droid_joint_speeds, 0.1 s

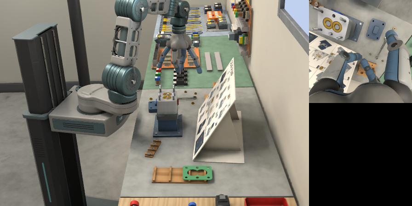R joints 22 -89 11 99 5 74 -16, 364 254 1022, 0 -7 -100, 21 98 -7, 5, tips 0 -11 157, 97 0 156, 0 13 157, -97 0 156. Torso joints 585. Base. Camera 767 -1436 1713, -27 86 -44, 96 27 -5

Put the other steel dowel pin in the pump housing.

[0.28, -0.11, -0.46, 0.32, -0.27, 0.16, 1.39, 1.00, 0.000, 0.000, 0.000, 0.000, 0.000, 0.000, 0.000, 0.000, 0.000, 0.000, 0.000, 0.000, 0.000, 0.000, 0.000, 0.00]
